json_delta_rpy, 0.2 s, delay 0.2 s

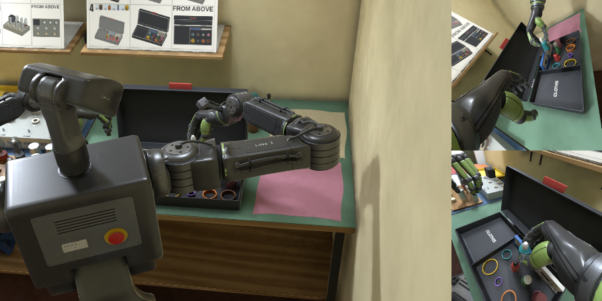R 366 -318 959, -5 47 -88, 99 11 0, 22, tips 15 28 124, 21 66 126, 4 65 125, -12 60 122, -28 62 109. L 450 -45 991, 2 -17 -98, -19 97 -17, 55, tips 15 -12 124, 21 -82 125, 4 -82 126, -13 -82 122, -28 -85 109. Base. Camera -879 -81 1953, 75 -20 -63, -29 -96 -4

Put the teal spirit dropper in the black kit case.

{"right": {"position": {"x": 3.0, "y": 19.9, "z": -7.8}, "rotation": {"roll": -0.1, "pitch": -0.4, "yaw": -3.4}, "grip": 0.07}}
